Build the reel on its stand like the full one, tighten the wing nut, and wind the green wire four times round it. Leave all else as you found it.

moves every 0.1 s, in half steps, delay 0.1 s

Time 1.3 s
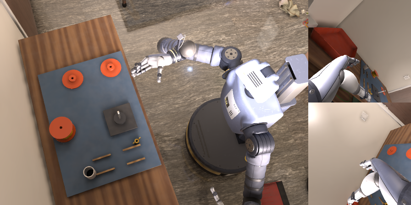C569 R494800397459493409410516540096t515488623i521606624m504606625r487607622l472604602e519866471 L552845278430502572571488569096t515512623i521394624m504394625r487393622l472396602e623918279

hold
R500498500 L500498500
R500492500e500492500 L500492500e500492500
R500484500e500484500 L500482500e500482500
R501476502e500476500 L501474502e501476502
R501468502e500468500 L501468502e501468502
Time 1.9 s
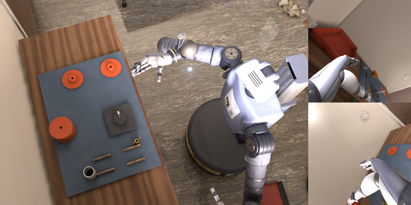C569 R494798397459493409410516540096t515488623i521606624m504606625r487607622l472604602e518863471 L552842278430502572571488569096t515512623i521394624m504394625r487393622l472396602e623914279

R500460500e500460500 L500462500e500462500
R500454500e499454498 L500456500e498456496
R500452500e499452498 L500450500e499452494
R500450500e499452498 L500450500e499452494
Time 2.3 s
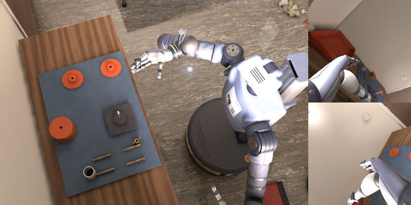C569 R494788397459493409410516540096t515488623i521606624m504606625r487607622l472604602e518853471 L552833278430502572571488569096t515512623i521394624m504394625r487393622l472396602e623904278

R500456500e499456498 L500456500e501458497
R500464500e500464500 L500464500e501464502
R500464500e500464500 L500464500e501464502
R501462502e500462500 L500464500e501464502
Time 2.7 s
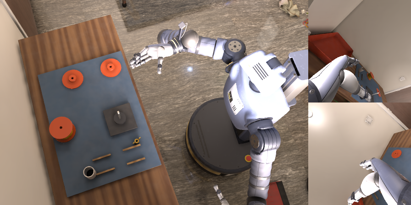C569 R494779397459494409410516540096t515488623i521606624m504606625r487607622l472604602e518844471 L552823278430502572571488569096t515512623i521394624m504394625r487393622l472396602e623896278

R503460501e500460500 L503460501e500460500
R502462499e500462500 L503460501e498462501
R500460500e500460500 L500458500e500460500
R500460500e500460500 L498460501e501460502
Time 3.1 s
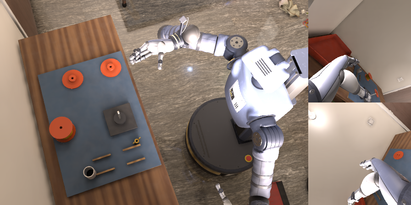C569 R494770397459493409410516540096t515488623i521606624m504606625r487607622l472604602e518835471 L552815278430502572571488569096t515512623i521394624m504394625r487393622l472396602e623887278

R500458500e500458500 L500460500e500458500
R500460500e500460500 L500460500e500460500
R500462500e501462502 L500460500e500462500
R501460502e500460500 L500460500e500460500
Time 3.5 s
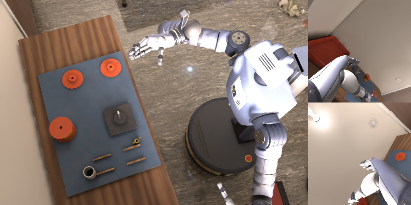C569 R494761397459493409410516540096t515488623i521606624m504606625r487607622l472604602e518826471 L552805278430502572571488569096t515512623i521394624m504394625r487393622l472396602e623878278

R501460502e500460500 L500460500e500460500
R500462500e500462500 L500462500e501462502
R500460500e500460500 L500460500e500462500
R500460500e500462500 L501462502e500462500
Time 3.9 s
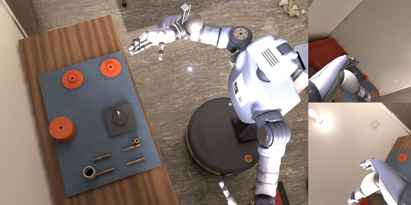C569 R494752397459493409410516540096t515488623i521606624m504606625r487607622l472604602e518817471 L552797278430502572571488569096t515512623i521394624m504394625r487393622l472396602e623869278

R500462500e500462500 L501462502e500462500
R500462500e500462500 L500460500e500460500
R501460502e500460500 L500460500e500460500
R501462502e500462500 L500462500e499462503
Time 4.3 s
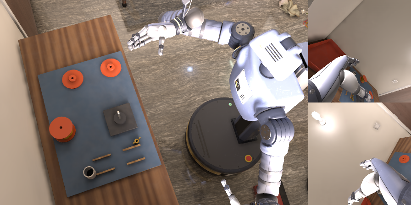C569 R494744397459493409410516540096t515488623i521606624m504606625r487607622l472604602e518809471 L552788278430502572571488569096t515512623i521394624m504394625r487393622l472396602e623860278

R500458500e500460500 L500460500e500460500
R500458500e500460500 L500458500e500460500
R500460500e500458500 L500458500e500458500
R500460500e500458500 L500458500e500458500
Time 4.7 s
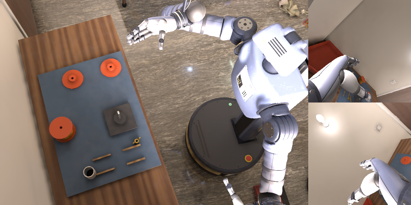C569 R494735397459493409410516540096t515488623i521606624m504606625r487607622l472604602e518800471 L552779278430502572571488569096t515512623i521394624m504394625r487393622l472396602e623851278

R500462500e501462502 L501462502e499462503
R500468500e502466504 L501468502e499468507
R501476502e502474504 L500476500e502476508
R501484502e501484502 L500486500e502484504
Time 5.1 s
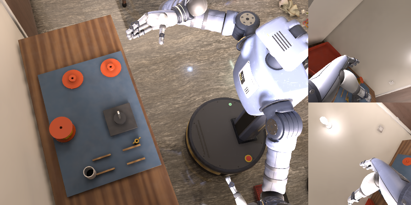C569 R494727397459493409410516540096t515488623i521606624m504606625r487607622l472604602e519792471 L552771278430502572571488569096t515512623i521394624m504394625r487393622l472396602e623844279

L500494500e500494500
hold
hold
hold
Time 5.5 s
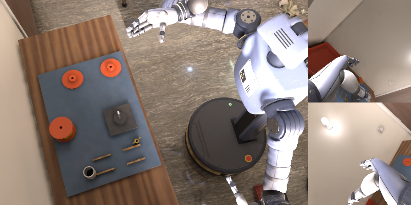C569 R494726397459493409410516540096t515488623i521606624m504606625r487607622l472604602e519791471 L552770278430502572571488569096t515512623i521394624m504394625r487393622l472396602e623843279

hold
R499518507506498499500 L491514509494500496500
R499542516513498498500 L480534519487502491500
R497566526516496496500 L469552531481504485500
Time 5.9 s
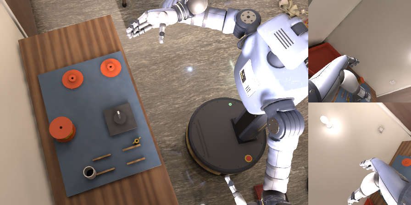C569 R494730398459498409409515540096t515488623i521606624m504606625r487607622l472604602e519794474 L550774280431507572571489570096t515512623i521394624m504394625r487393622l472396602e624844280

R494582534522494496500 L460566540476504483500
R494590534525494497500e531548563 L455574545473504482500
R496592533525494497500e537544566 L455576545472504480500
R498592532526494494500e540540563 L457574544472504480500
